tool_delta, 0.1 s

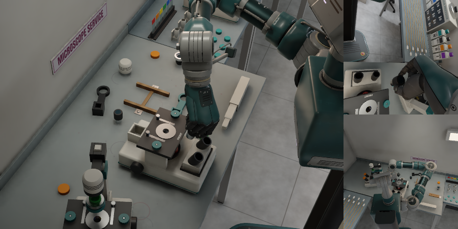R 104 934 817, -26 96 12, 48 24 -84, 12, tips 15 28 124, 15 65 125, 7 45 63, -10 42 57, -22 42 51. Base. Camera 1186, 4 73 68, 100 -5 0

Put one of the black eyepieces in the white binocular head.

R532523510507498469488t501516495i502484495m500500500r500500500l500500500 B500500500
